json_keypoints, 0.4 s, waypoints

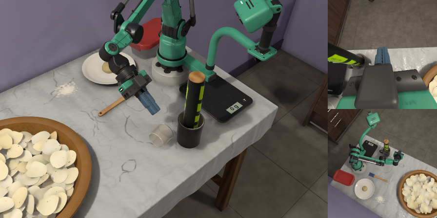R 319 266 231, -12 82 -56, 99 14 0, 0. Camera 714 710 850, -48 -50 -72, -74 67 4
{"arm": {"points": [333.1, 167.4, 297.4, 309.3, 264.7, 230.7, 329.1, 267.5, 230.6]}}

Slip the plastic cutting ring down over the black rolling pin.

{"arm": {"points": [310.1, 177.4, 295.3, 268.4, 265.8, 210.9, 363.5, 258.7, 210.3]}}
